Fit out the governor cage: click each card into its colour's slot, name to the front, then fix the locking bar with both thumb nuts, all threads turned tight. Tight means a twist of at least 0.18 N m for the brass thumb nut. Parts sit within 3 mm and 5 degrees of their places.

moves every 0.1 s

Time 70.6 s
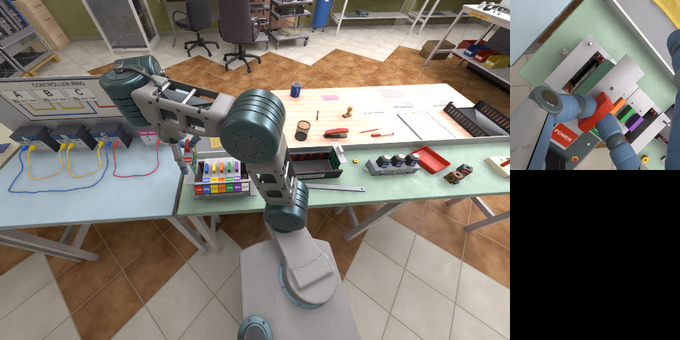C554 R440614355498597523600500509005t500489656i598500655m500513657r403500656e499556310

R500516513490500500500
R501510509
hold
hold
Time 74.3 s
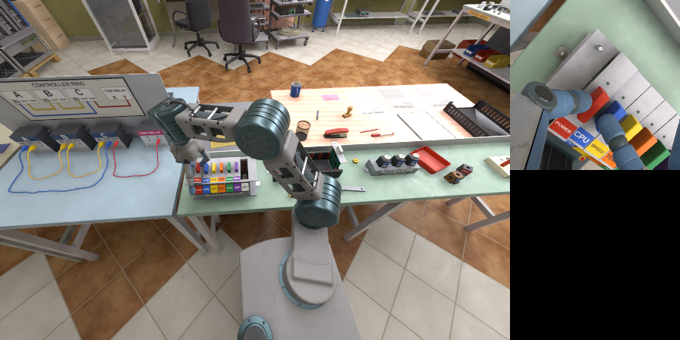C554 R440645359501599514600498508016t500482657i624500638m500518658r376500638e503567320

R501498500
R502498500t500504501m500494500
R501500500t500504500m500494499
R500504500t500505500m500494500
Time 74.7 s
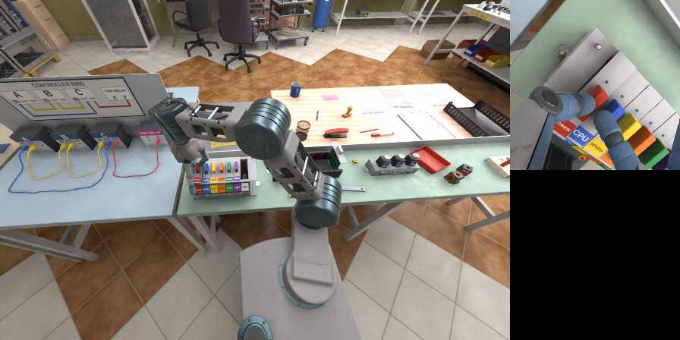C554 R440645359501599515600498508004t500488658i624500638m500511657r376500638e503567320

R500507500t500506500m500495500
R501509500t500505500m500496500
R501512500t500505497m500491495
R501516501t500517489i497500503m500472481r503500502
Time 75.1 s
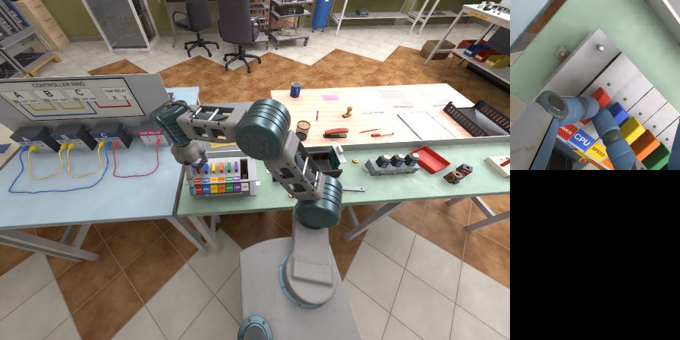C554 R440647359500599515600498508000t500491657i624500638m500509658r376500638e503567321

R501517501t500527480i494500506m500458465r506500505
R501515501t500530477i493500506m500456460r507500506
Ri492500506m500458462r507500505
Rt500529479i493500506r507500505
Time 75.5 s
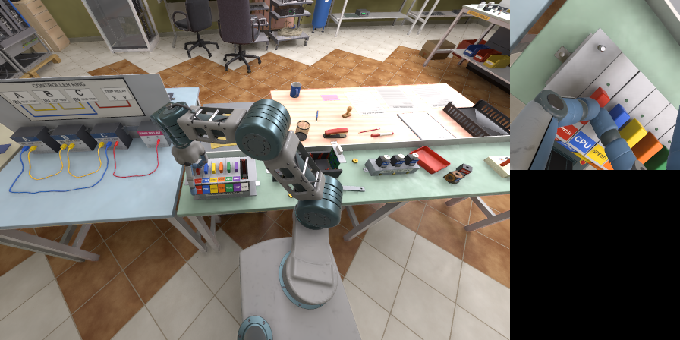C554 R439648359500599515600499509000t500493656i616500645m500506656r384500645e503567321

Ri493500505r507500505
Ri493500505r507500505
R502511501i494500504r507500505
R502506501i494500504r507500504
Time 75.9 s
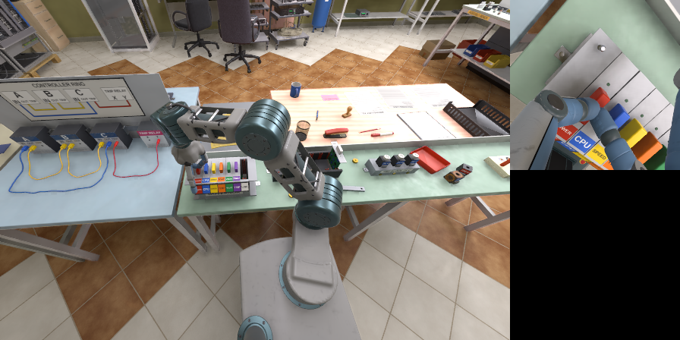C554 R440648359500599515600498509000t500493656i608500650m500506656r392500650e503567321

R502497501t500525481i498500501m500462467r503500502
R502487501t500511491i507500495m500481484r493500496
R505478502500498499500t500493500i511500492m500505498r484500489
R512473502500494499500t500486502i512500491m500515501
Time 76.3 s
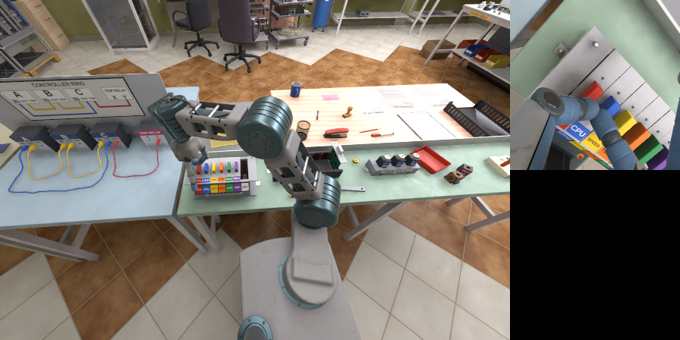C554 R442641359501599514599497511000t500490655i614500646m500508655r384500645e504566320

R521479504500488498500i512500491
R532488506500482497500r494500494
R543494508500475497500
R554497510499469496500i502500498
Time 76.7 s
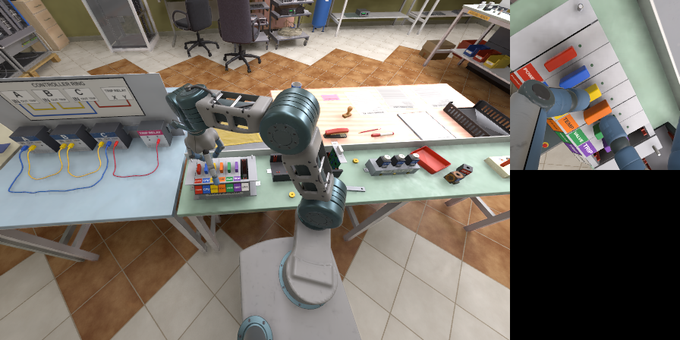C554 R457636362501599515591493541022t500479657i623500639m500520657r377500639e516560319

R562499512499464495500
R565499513500462495500
R566499512500462495500
R566498512499462494500
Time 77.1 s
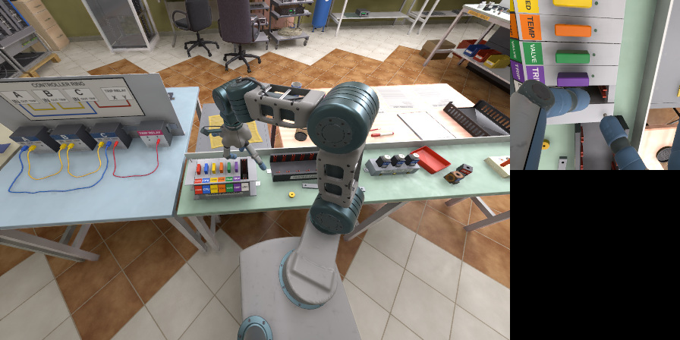C554 R485636368499599515554488583022t500479657i624500639m500521657r376500638e537555315

R566498513499462494500
R566499513499461494500
R566499512499461495500
R566500513499462496500
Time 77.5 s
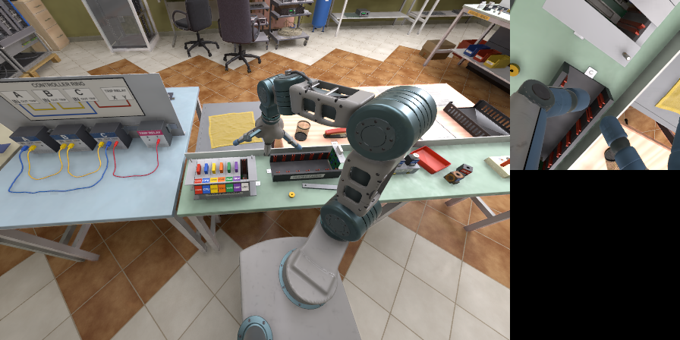C554 R513635374498599513499487599022t500479657i624500639m500521657r376500638e553553309

R566501513498462497500
R566501513496461498500
R566501513496461498500
R566502514496461498500e521508511
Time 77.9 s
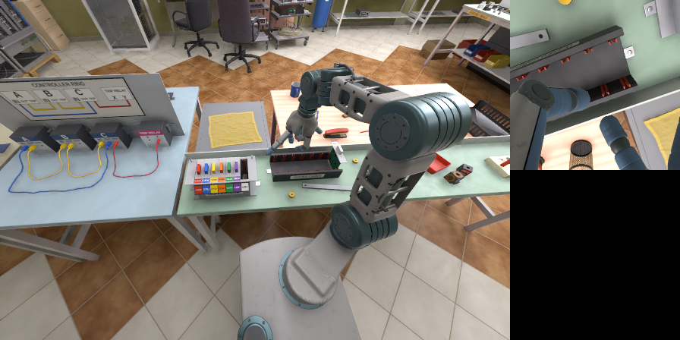C554 R541636380495600506445492583022t500479657i624500638m500521657r376500638e564553308

R566503513495461498500
R566503513495461498500
R565502514496462499500
R564502513496462499500
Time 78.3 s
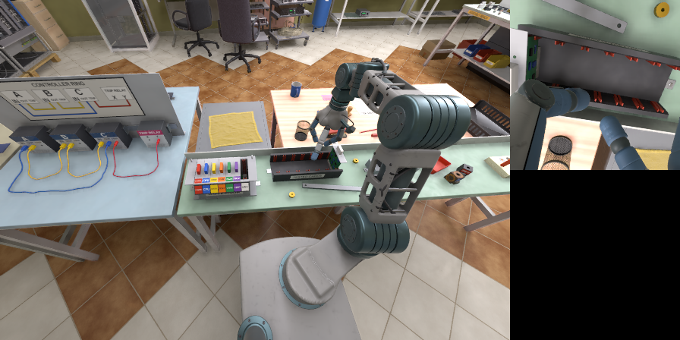C554 R570637385495600496408497540022t500479657i624500638m500521657r376500638e572558316

R561502512496464498500
R551502511497469498500
R539504509498476498500
R527509506498483498500
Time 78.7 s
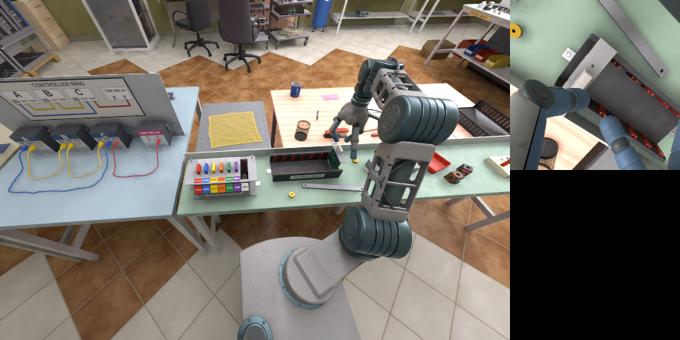C554 R591638390499600490400499498022t500479657i624500638m500521657r376500638e579564325

R516514504499489498500
R506518503500495499500
R500515501500498499500
hold
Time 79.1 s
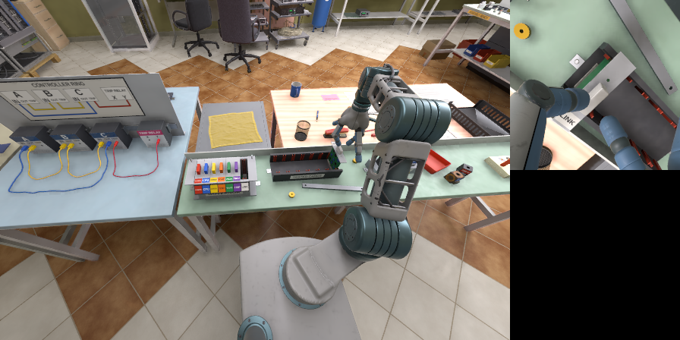C554 R594645390501599489400500491022t500479657i624500638m500521657r376500638e580567328

hold
hold
R500500500
R500505500
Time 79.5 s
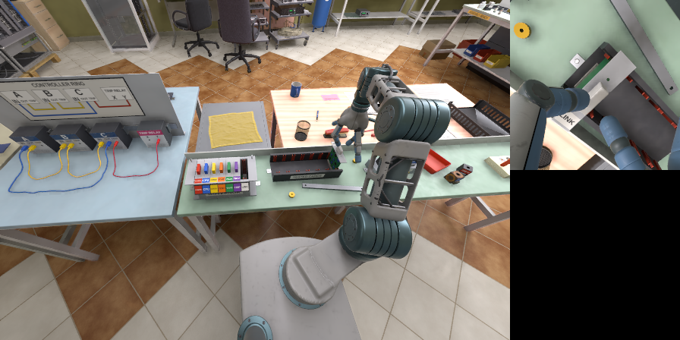C554 R594645391501599490400500491022t500479657i624500638m500521657r376500638e579567328

R500512500
R500517500t500505500m500495500
R499518500
R499514500t500505500m500495500
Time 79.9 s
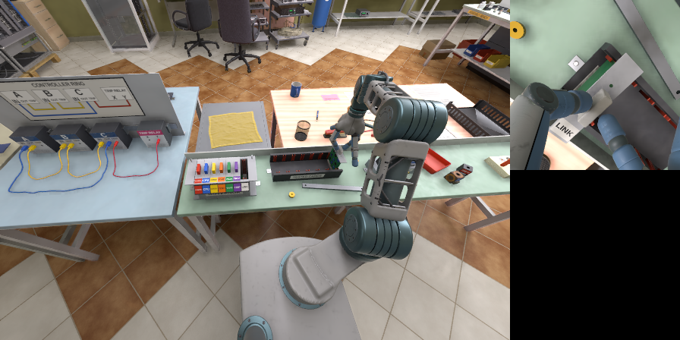C554 R593652390501599489400500491014t500484658i624500638m500517657r376500638e580568329

R500507500t500505500m500495500
Rt500505500m500495500
Rt500503500m500497500
Rt500511494i499500501m500483490r501500501
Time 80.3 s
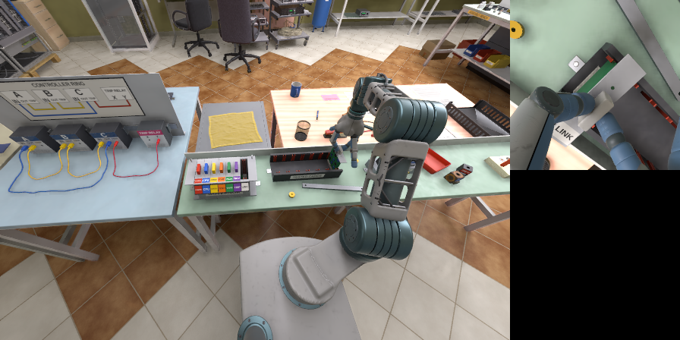C554 R593653391501599490400500491009t500487658i624500638m500515658r376500638e580568329

Rt500521485i496500504m500467475r504500504
Rt500529477i493500506m500457462r507500506
R500493500t500528479i493500506m500459464r507500506e501501497
R500483500i493500506m500459465r507500506
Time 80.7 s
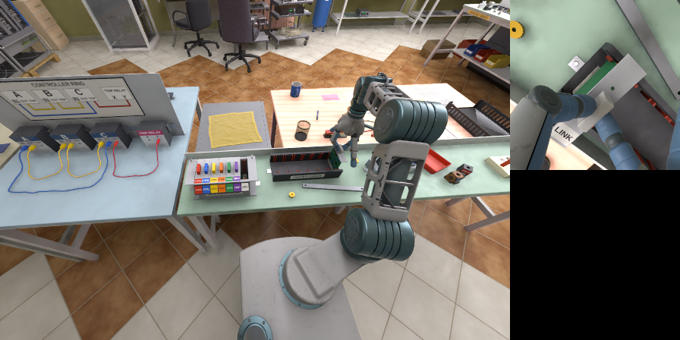C554 R593651390501599489400500491005t500488656i617500644m500512657r383500644e580568329

R500469499501500500500i493500505r507500505
R499455499503500500500i494500505r507500505
R500447496508500501500
R501444491516500501500i494500504m500459464r507500504
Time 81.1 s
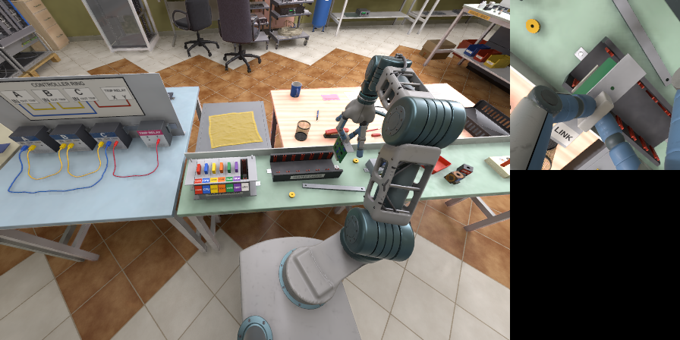C554 R594632389500600499400500491005t500488656i611500649m500512657r390500649e580563322

R501446487521500501500i498500502r506500504
R500451487522501502500
R495462490518504503500i499500500r505500503
R489474492512508504500i501500500r502500501
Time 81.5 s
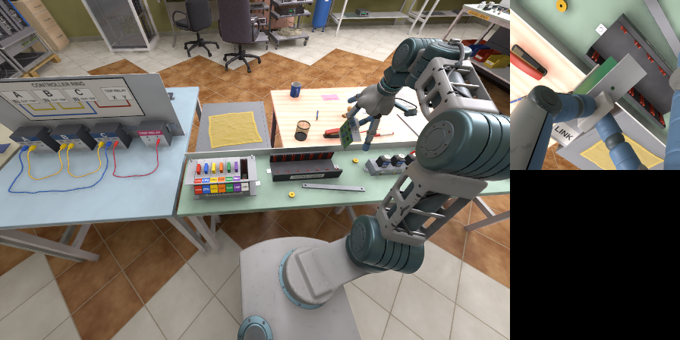C554 R592613386499596527400500495005t500488656i608500651m500512657r396500653e581555299

R479485493506515506500i499500500
R469494493502524508500i497500502r501500500
R460499492500532511500i498500501r502500501
R452500491500537513500i496500502
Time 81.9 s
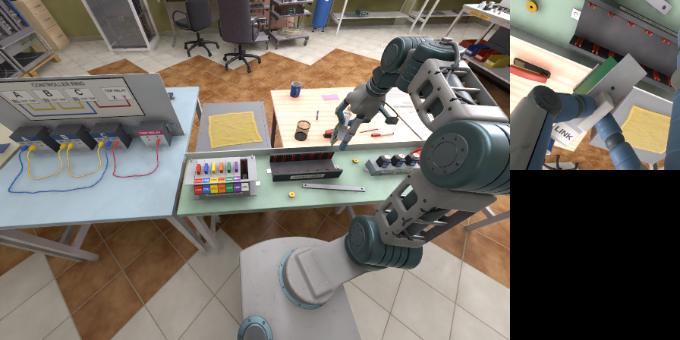C554 R578610382498595531407487534005t500488656i606500652m500512657r398500654e577552291

R448500490499541514500i498500501r503500501e492498489
R447500490498542514500i497500502e494499493
R448500490499542514500i496500502r502500501
R448500491499541514500i498500501r503500501
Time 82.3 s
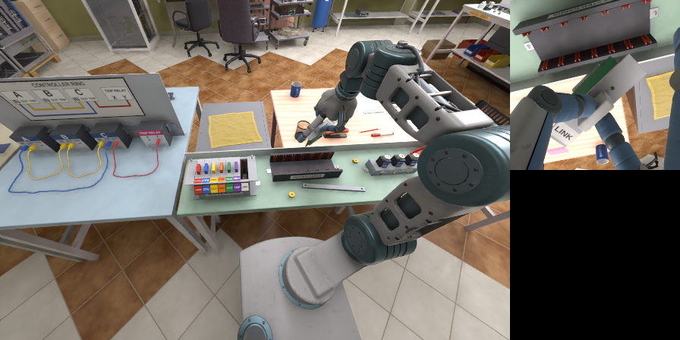C554 R556611377498595531448472581005t500488656i602500654m500512657r401500655e574552287

R447500490499541514500
R448500488498542514500i499500500
R448500487498542513500
R448500487498542512500i498500501
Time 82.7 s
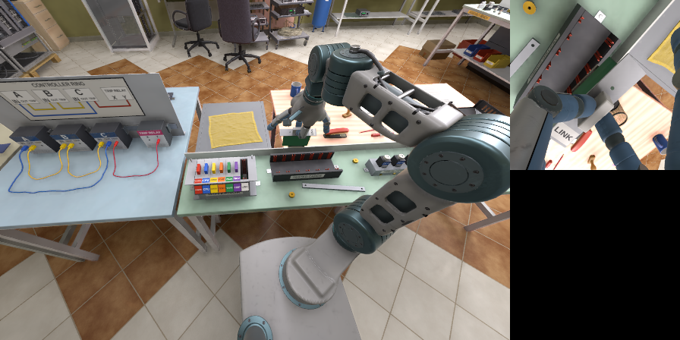C554 R533611372499595530511470595005t500488656i601500654m500512657r403500656e570552290

R447500486498542512500i497500501
R447500485498542513500
R448500485499542512500
R449500485498542512500
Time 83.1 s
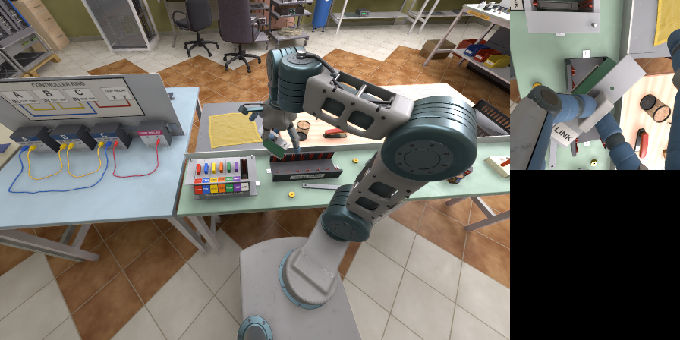C554 R511611365500596528569480569005t500488656i598500655m500512657r403500656e562552299

R449500485498541512500
R451500485498540511500
R457500487498535510500e466505512
R466501491499527508500
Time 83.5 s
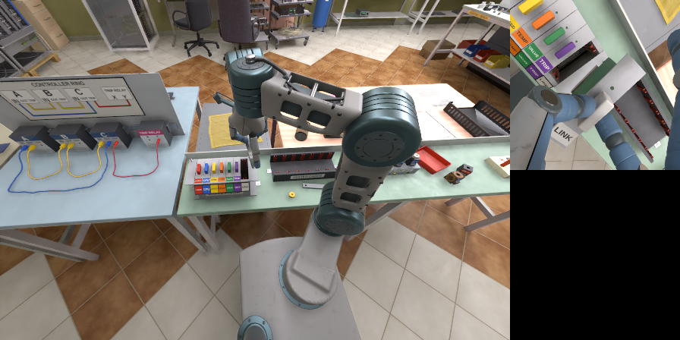C554 R492611359500597525597494522005t500488656i598500655m500512657r403500656e548552305

R479504497497518505500
R488510505493510502500
R494516511491505501500
R498517514490501500500
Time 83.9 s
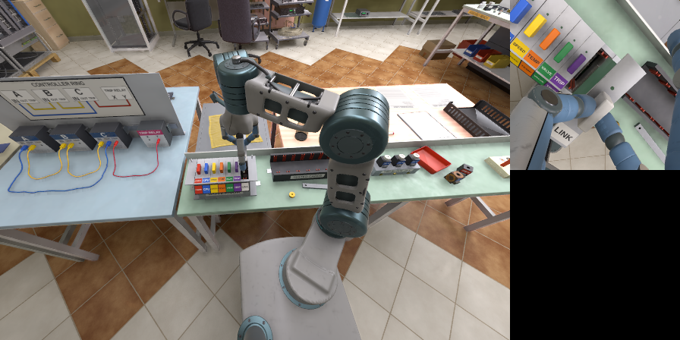C554 R486616361501599515600498508005t500488656i598500655m500512657r403500656e540555309

R501513511492499500500
hold
R501500501499500501500t500527481i499500500m500458463
hold
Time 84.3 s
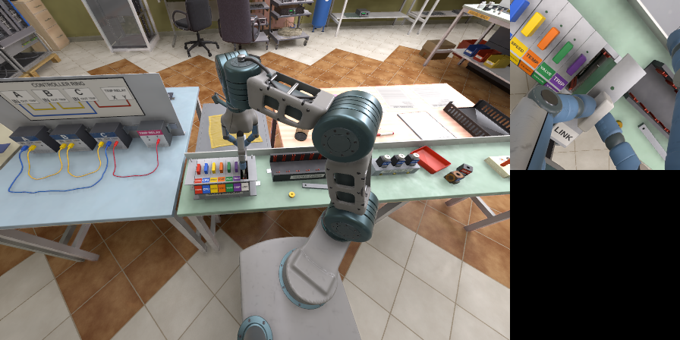C554 R486619363501600510600498508005t500488656i597500655m500512657r403500656e539558312

hold
R501510500501499500500
R501519499
R501525499
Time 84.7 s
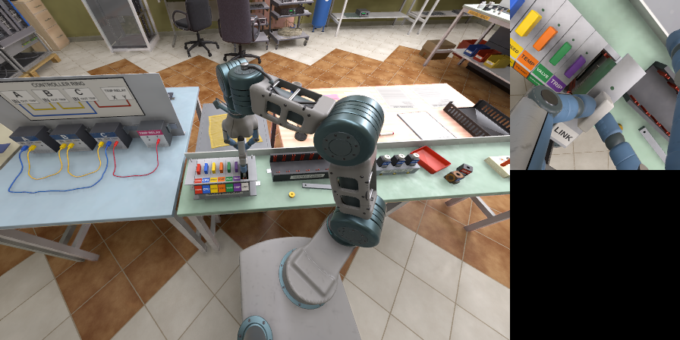C554 R486624363501599511600498509005t500488656i597500656m500512657r403500656e540559311

R500529500
R500537500
R500541500
R500538500
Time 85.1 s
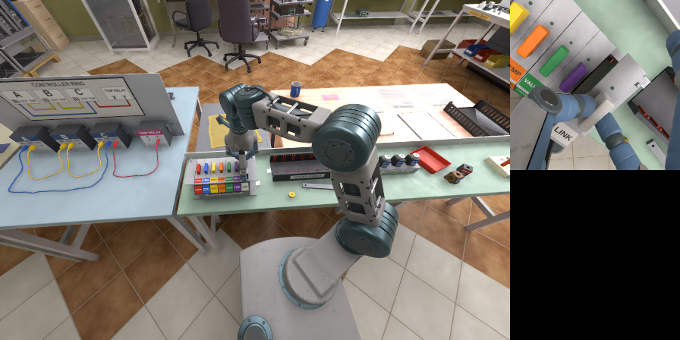C554 R486640363501599511600498509005t500488656i597500655m500512657r403500656e541563311

R500531500e498510500
R501523500
R501516500t500521487m500466474
Rt500507496m500487493
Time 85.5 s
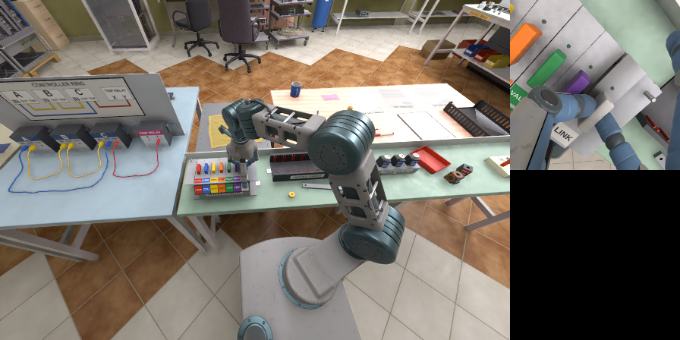C554 R486649363501599511600498509005t500488656i597500655m500512657r403500656e540566311

R501499500t500499500m500501500
R500492500t500497500m500503500
R500486501
R500488501
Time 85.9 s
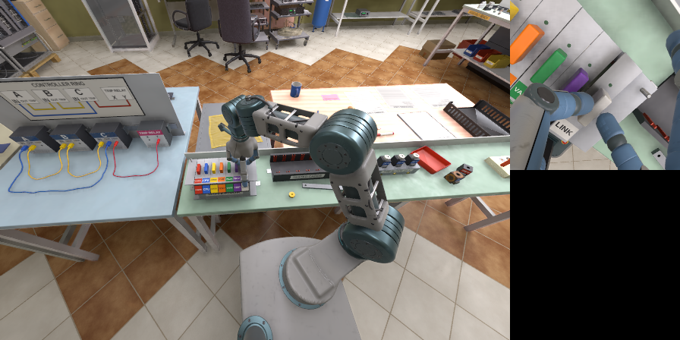C554 R486646363500599511600499509011t500485656i597500655m500515657r403500656e540566311

Ri508500496m500501500r492500496
R500500501500500499500t500498500i514500493m500502500r486500492
Rt500498501i519500489r481500488
R500500500t500498501r483500489
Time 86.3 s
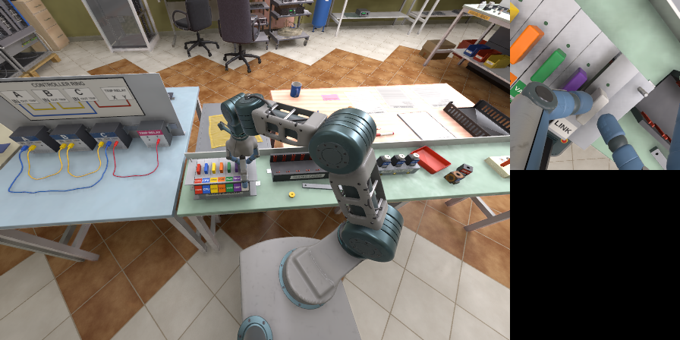C554 R487645363501599511600498509015t500483657i612500648m500517657r388500647e540565311

Rt500503501i515500488m500496501r485500489
R500498499m500496501
R500497500t500505500i507500494m500496500
R500499500t500505500m500495500
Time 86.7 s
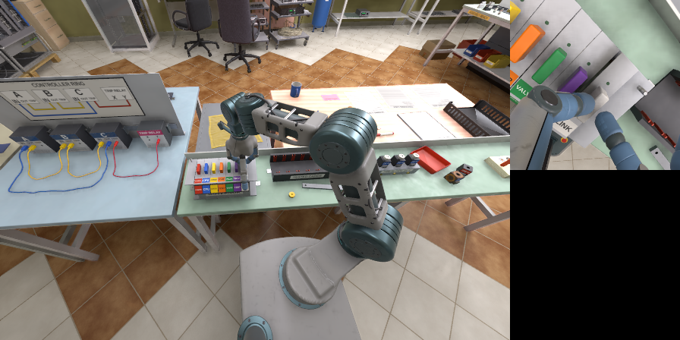C554 R487644363501599511600498509007t500487657i623500638m500513658r377500639e540565311

R500502500t500505500m500495500
R500506500t500505500m500495500
R500508500t500505500m500495500
R501511500t500509495i499500502m500486492r501500501
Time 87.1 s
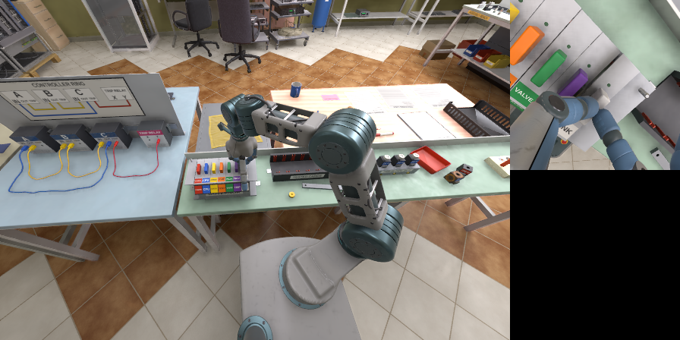C554 R486646363501599511600498509000t500492658i624500638m500510659r377500639e540565311

R501515500t500520487i496500503m500469478r506500505
R502517500t500530477i493500506m500456461r507500506
R501516500t500529478m500457461r507500505
Ri493500505m500458462r507500505
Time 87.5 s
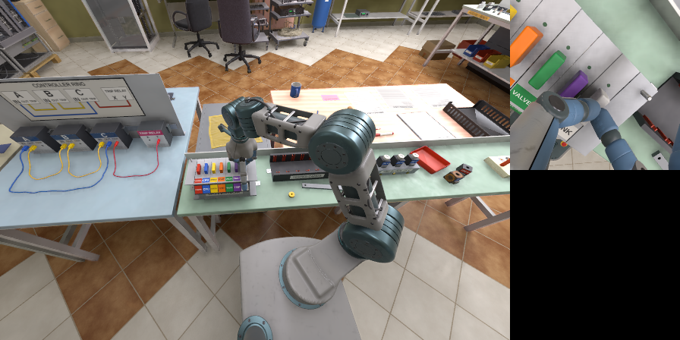C554 R486648364500599512600499509000t500494656i618500643m500507656r384500644e539566312

R502516500i493500505r507500505
Ri493500505r507500505
Ri493500505r507500505
R502515500i493500505r507500504
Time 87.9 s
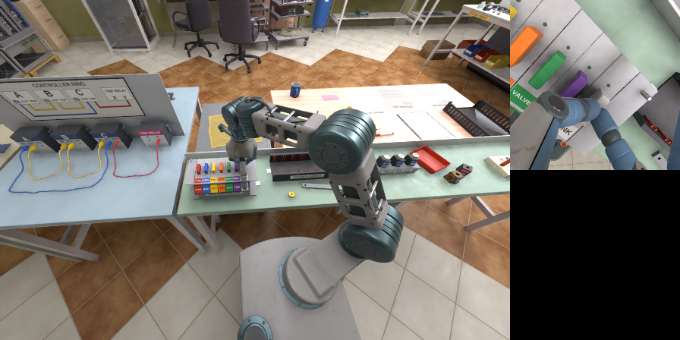C554 R486647364500599512600499509000t500494656i610500649m500507656r392500650e539566312

R502509500i493500504r507500504
R502502500i494500503m500459463r506500503
R501495500t500519486i501500499m500469475r498500499
R501487500t500501496i511500493m500493493r486500491
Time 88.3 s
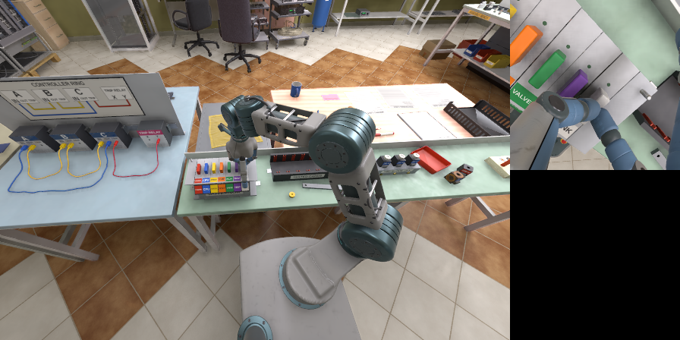C554 R487646363501599511600498509000t500494656i605500651m500507656r395500652e540565311

R501477500t500487501i519500487m500512500r484500490
R501473499t500486502i516500488m500514501r486500490
R500477500i510500492m500513503r490500491
R500483500
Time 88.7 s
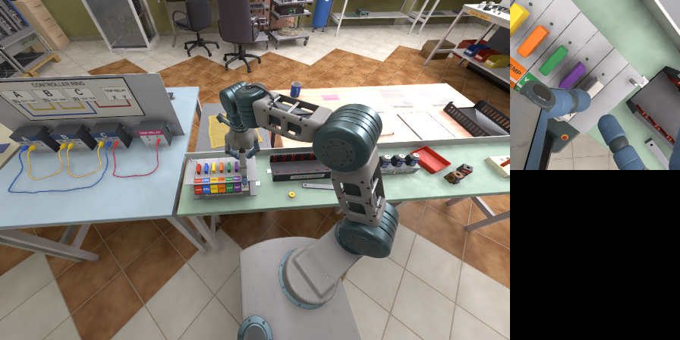C554 R487636363501599511600498509020t500480657i623500639m500519657r378500640e541563311

R500491500i502500498
hold
hold
Rm500501500
Rt500490504i496500504m500511504r504500504
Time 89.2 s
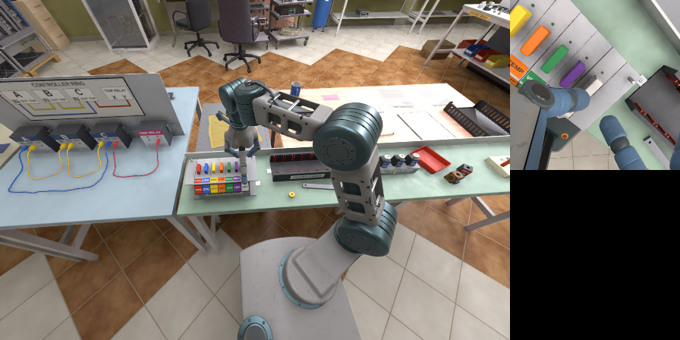C554 R487635363501599511600498509022t500479657i624500638m500520658r376500638e541562311

Rt500466507i487500511m500534507r513500510
Rt500445504i476500516m500557503r524500516
Rt500443497i474500516m500561497r526500516
Rt500459493i481500510m500544493r519500510
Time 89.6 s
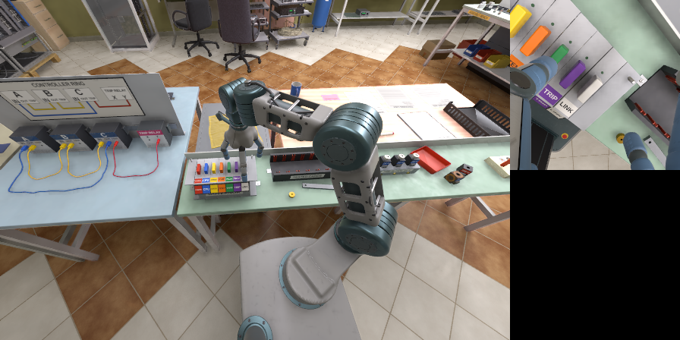C554 R487635363501599511600498509123t500427663i604500653m500570664r396500653e541562311

hold
hold
Ri498500501
R501500500t500505499i493500500m500495499r507500500
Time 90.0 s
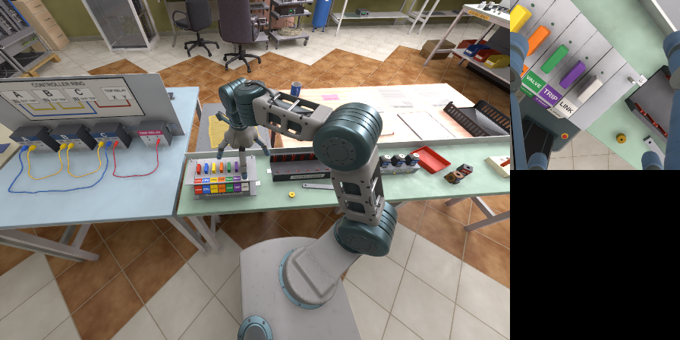C554 R487635363501599511600498509160t500407658i594500657m500592658r406500657e541562311

R510500500500498500500t500512500i487500500m500488500r513500500
R522500499500496500500t500511500i488500500r512500500
R536499498499494500500t500511500i489500500m500489500r512500500
R548499497498492500500t500511500i489500500m500489500r512500500
